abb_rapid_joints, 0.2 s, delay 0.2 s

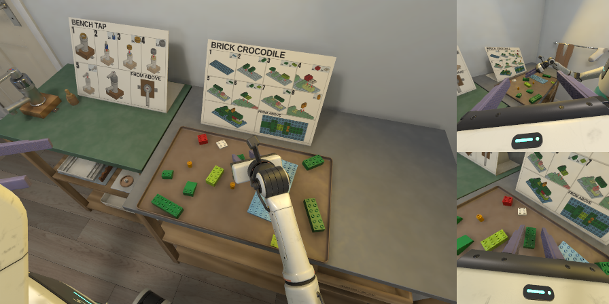R joints 45 16 -38 91 -139 66 0, 637 -11 57, 58 51 -64, 66 -75 0, 45. L joints -37 33 75 129 -43 77 -32, 288 335 264, 66 -75 -7, -71 -65 29, 128. Torso joints 260. Base. Camera 206 -178 692, 54 27 -80, 44 -90 -1
T_ROB_R: MoveAbsJ [45.3,16.2,-38.3,90.8,-139.0,66.3,0.4], vmax, fine, tool0;
T_ROB_R: g_MoveTo 45.5;
T_ROB_L: MoveAbsJ [-37.2,32.7,75.2,129.4,-42.7,77.5,-32.0], vmax, fine, tool0;
T_ROB_L: g_MoveTo 128.0;
Set_torso [260.0];
Set_base [0.0,0.0,0.0];

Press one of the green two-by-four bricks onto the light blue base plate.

T_ROB_R: MoveAbsJ [44.7,16.1,-38.6,90.6,-139.5,65.8,0.4], vmax, fine, tool0;
Set_base [-0.1,0.0,0.0];
